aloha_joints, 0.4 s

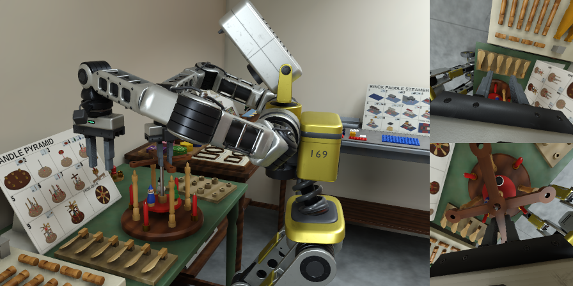R joints 110 5 -98 91 -70 85 135, 385 51 220, 0 -1 -100, -78 -62 0, 17. L joints 133 56 -118 89 -68 99 -72, 445 341 309, 0 0 -100, 98 -18 0, 36. Torso joints 354. Base. Camera -2 1178 642, 19 -94 -29, -98 -21 2
[2.323, 0.985, -2.065, 1.557, -1.182, 1.730, -1.255, 0.32, 1.924, 0.095, -1.702, 1.581, -1.220, 1.484, 2.348, 0.16, 0.354, 0.000, 0.000, 0.000]

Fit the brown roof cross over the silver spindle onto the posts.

[2.323, 0.985, -2.065, 1.557, -1.182, 1.729, -1.255, 0.32, 1.883, 0.090, -1.738, 1.598, -1.262, 1.437, 2.362, 0.00, 0.354, 0.000, 0.000, 0.000]
